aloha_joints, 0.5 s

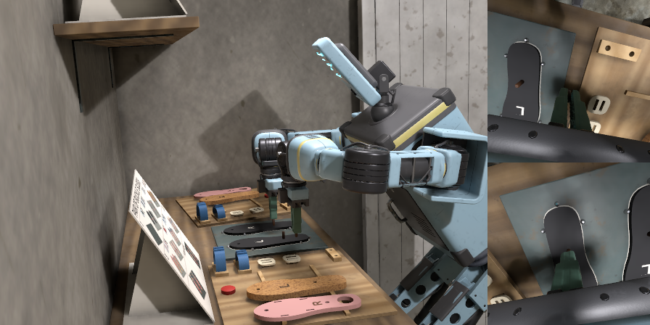R joints 119 30 -82 110 88 -97 80, 467 -94 52, 1 0 -100, 0 100 0, 0. L joints 134 37 -94 116 98 -88 79, 449 131 77, 0 0 -100, 0 100 0, 6. Torso joints 306. Base. Camera 793 1574 559, -14 -97 -19, -99 16 -6
[2.333, 0.641, -1.636, 2.024, 1.713, -1.544, 1.377, 0.05, 2.085, 0.515, -1.427, 1.919, 1.540, -1.690, 1.393, 0.00, 0.306, 0.000, 0.000, 0.000]

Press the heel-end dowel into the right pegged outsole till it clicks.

[2.332, 0.638, -1.636, 2.016, 1.714, -1.545, 1.371, 0.00, 2.054, 0.520, -1.447, 1.916, 1.510, -1.671, 1.383, 0.00, 0.305, 0.000, 0.000, 0.000]
